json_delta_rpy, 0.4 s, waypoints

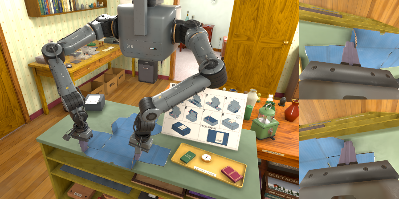R 464 -174 12, 0 0 -100, 1 -100 0, 0. L 461 128 58, -3 -20 -98, 1 -98 20, 0. Base. Camera 1139 438 763, -82 -31 -47, -35 94 1

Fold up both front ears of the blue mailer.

{"right": {"position": {"x": -0.7, "y": 2.0, "z": -1.0}, "rotation": {"roll": 0.0, "pitch": 0.7, "yaw": 0.0}}, "left": {"position": {"x": 0.1, "y": -57.5, "z": -29.9}, "rotation": {"roll": -2.4, "pitch": -1.9, "yaw": 0.5}}, "base": {"forward": 0.0, "left": 0.1, "turn_left": 0.0}}
